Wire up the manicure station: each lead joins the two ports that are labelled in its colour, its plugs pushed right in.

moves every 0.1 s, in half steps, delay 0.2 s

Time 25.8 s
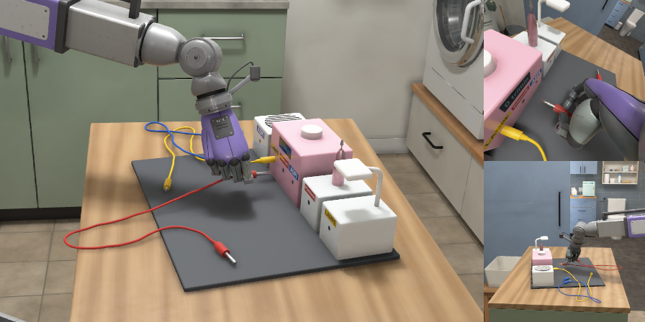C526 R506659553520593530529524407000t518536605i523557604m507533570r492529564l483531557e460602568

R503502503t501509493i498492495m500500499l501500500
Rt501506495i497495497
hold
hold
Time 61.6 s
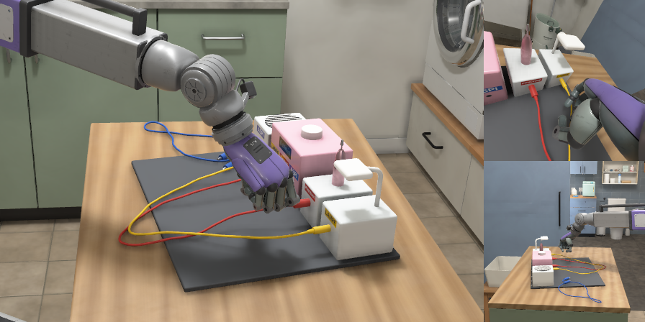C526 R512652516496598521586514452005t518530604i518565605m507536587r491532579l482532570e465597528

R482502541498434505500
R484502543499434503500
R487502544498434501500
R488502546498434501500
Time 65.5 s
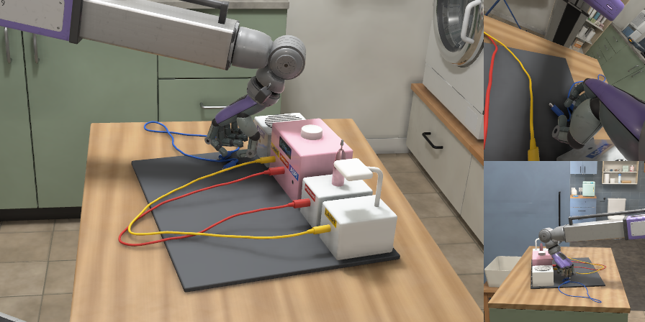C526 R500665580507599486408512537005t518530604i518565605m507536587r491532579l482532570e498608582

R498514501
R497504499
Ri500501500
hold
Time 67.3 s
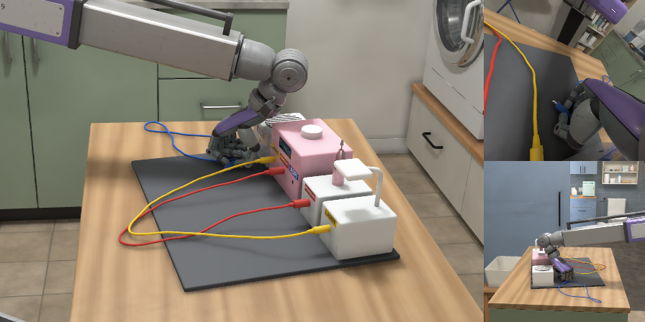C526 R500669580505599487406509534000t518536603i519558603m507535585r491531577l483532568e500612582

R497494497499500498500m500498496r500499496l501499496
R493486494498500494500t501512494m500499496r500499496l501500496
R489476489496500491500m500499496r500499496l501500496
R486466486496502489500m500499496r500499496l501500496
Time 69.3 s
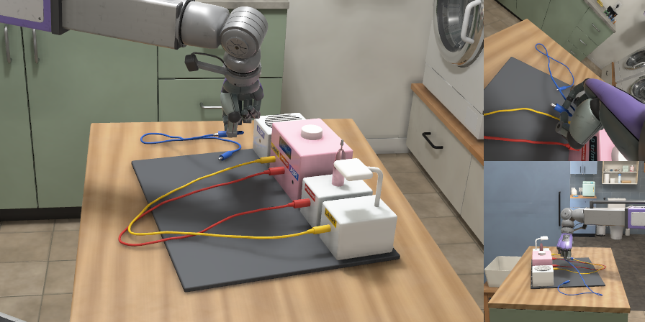C526 R499645564499597478509522597000t517537604i521557603m507532570r492528564l483531556e476589555

R502498478499560498500
R503498480498560501500
R501498480498560501500
R501498480499560498500
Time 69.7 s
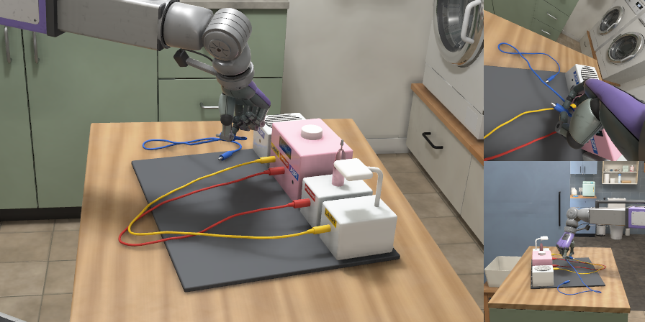C526 R499645559489597480551523583000t518537604i521557603m507532570r492528564l483531556e470589552

R502498478499560498500
R502498478500560500500
R501498480498560501500
R502498482498562501500
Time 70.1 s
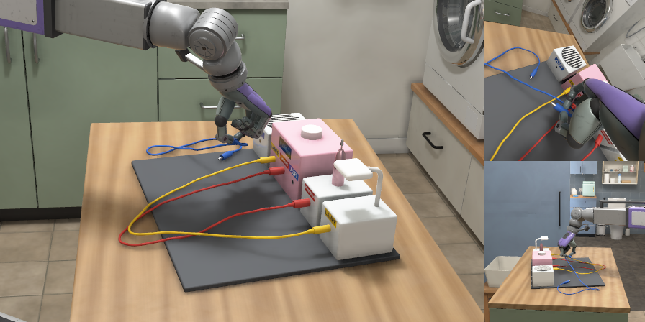C526 R500645555481597486581523554000t518537604i521557603m507532570r492528564l483531556e465589552

R502498482499560498500
R501498480499560498500
R501500480498562501500
R501502480498562501500
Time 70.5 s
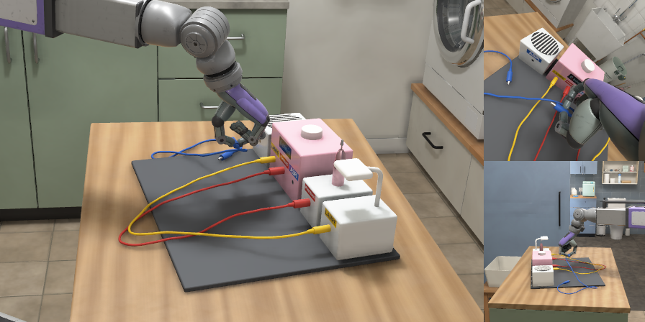C526 R500645551477597496596523514000t518537604i521557603m507532570r492528564l483531556e462589554

R501504480500562500500
R501508480502560499500
R502512482504562499500
R502516482506562498500t504512491i500490494
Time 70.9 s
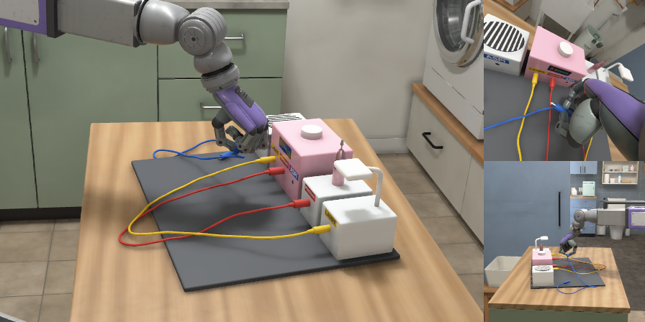C526 R501646547477597507592524470000t518537604i521557603m507532570r492528564l483531556e461590556

R502520482506562498500
R502520482505562496500
R502520482504562494500
R502520482504562494500t502512492i501491495
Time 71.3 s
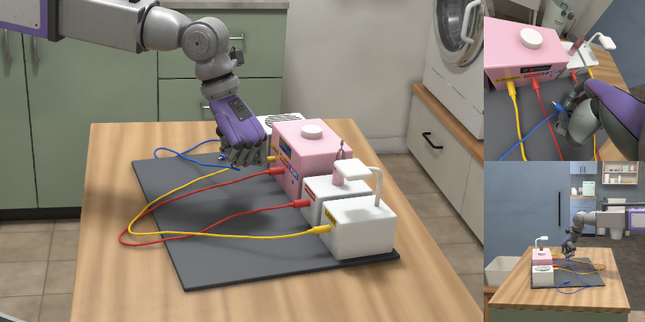C526 R502651544485597520571524434000t520537604i520557603m507532570r492528564l483531556e463593557

R504522483504562494500
R508522486502552495500
R512526493501538497500i500490493
R515524499499522498500
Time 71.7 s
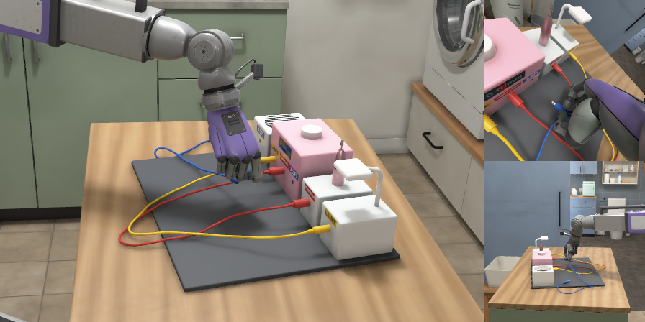C526 R503655541499596526539525411000t520537604i522557604m507532570r492528564l483531556e466597558

R513520501500510500500
R510510503i502491495
hold
hold
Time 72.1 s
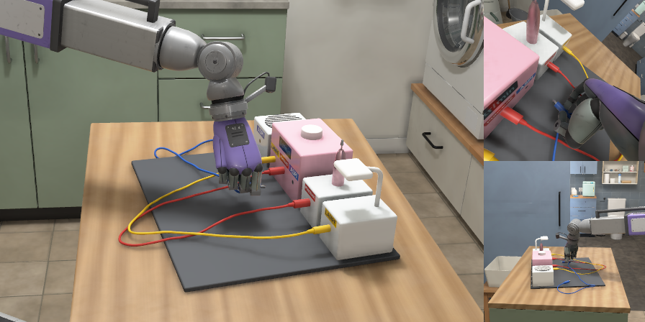C526 R506660541502596527529525408000t521537604i520557603m507532570r492528564l483531556e470601559

R497498499i500490494
hold
Ri498489493
Rt502513491i496489492
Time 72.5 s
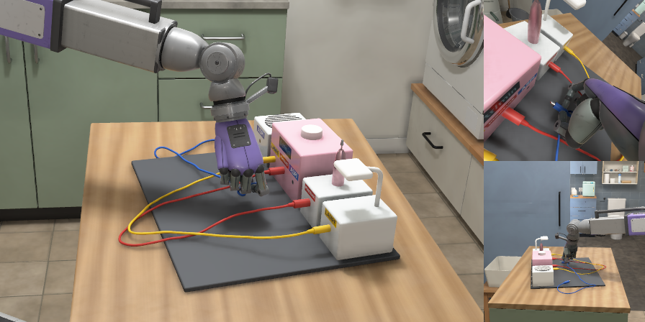C526 R506660541502596526529525408000t520537604i526556604m507532570r492528564l483531556e470601559

Rt501509494i496493495
Rt500507495i500497498
Ri501497499
hold
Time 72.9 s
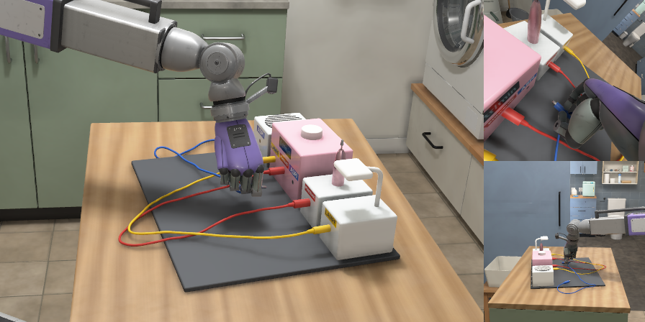C526 R506660541502596526529525408000t520537604i519556603m507532570r492528564l483531556e470601559

hold
hold
Ri500494497
Rt501508495
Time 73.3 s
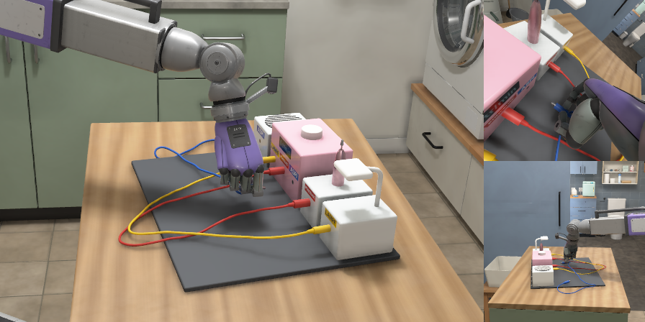C526 R506660541502596526529525408000t520537604i520557604m507532570r492528564l483531556e470601559

hold
Ri501494497
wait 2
R505498502501498497500t500509494i501493496
R515498505502494493500t501511494i502492496
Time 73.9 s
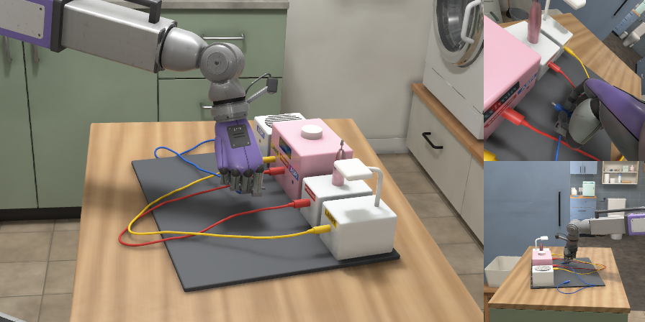C526 R506660541502596526529525408000t520537604i519557604m507532570r492528564l483531556e470601559

R529500508503490490500t501511493
R538500511504488488500
R541500512506490487500i500491495
R537498512504490488500t501513492i500490494
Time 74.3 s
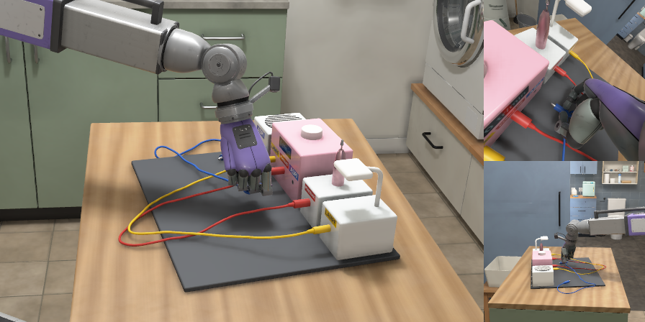C526 R512660543506596529536524410000t519537604i521557604m507532570r492528564l483531556e471602559

R529498508t502513491
R520498507500498496500t502514491
R510498505501500497500
R504498500
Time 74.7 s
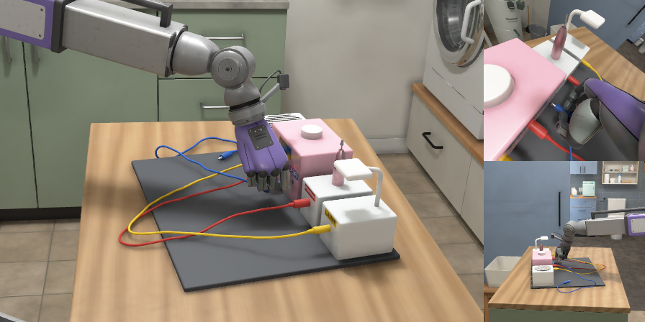C526 R519660545510595530542524412000t519537604i520556603m507532570r492528564l483531556e475603559

R503498501
hold
hold
hold
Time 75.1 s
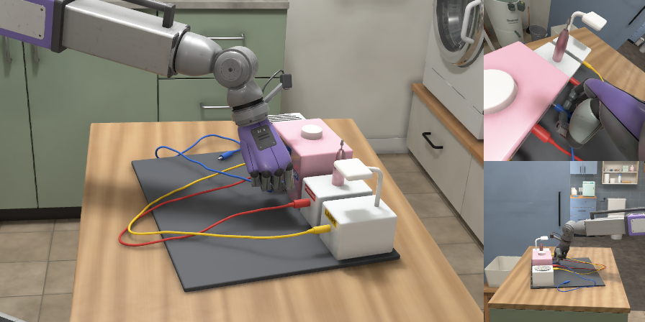C526 R520660545511595531542524412000t519538605i520557604m507532570r492528564l483531556e475603559

R503498503500504500500t502518486i502485490r500501499
R506496504500514500500t503520484i503484488
R508496503500520500500t503521484i503483488
R508498503500522500500
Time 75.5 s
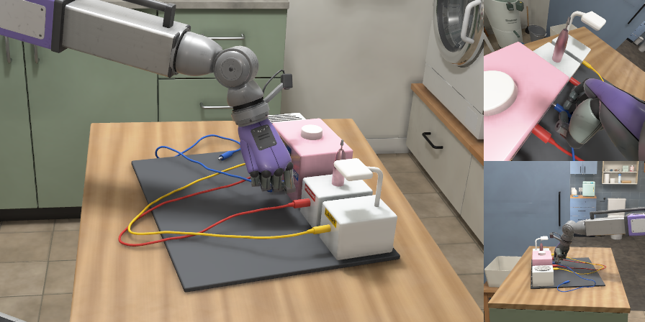C526 R520660545512594531538524411000t518538604i520556603m507532570r492529564l483531556e476603560

R508498503507518502500t504521483
R508500503517510506500
R509500501527504509500
R508500499531500509500
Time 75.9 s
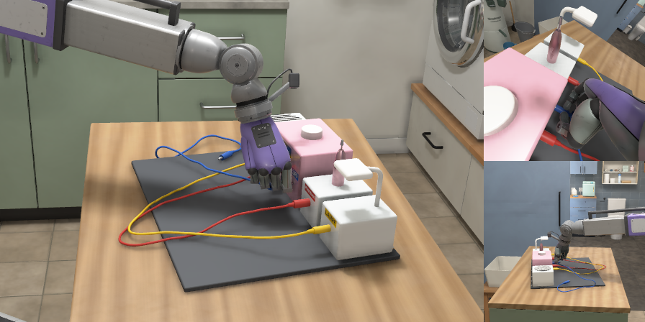C526 R521660546514593534526530408000t517538605i519557604m507532570r492529564l483531557e479602560

R508500499532500511500
R508500499530500512500
R509500501517500506500
R508498503495500498500
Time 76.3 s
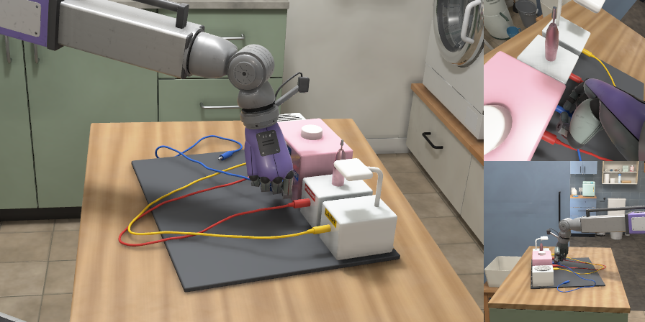C526 R521659546508584554523551417000t517538605i519557604m507532570r492529564l483531557e483601550

R506498504476500492500
R506500504469500491500
R506500504469500491500
R506500504469500491500
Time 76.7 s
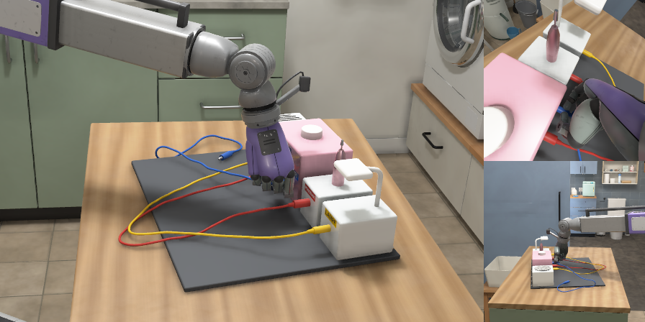C526 R521659546511589544525540412000t517538605i519557604m507532570r492529564l483531557e481601555

R506500504469500491500
R506500504469500491500
R507500502
R507500502505500502500
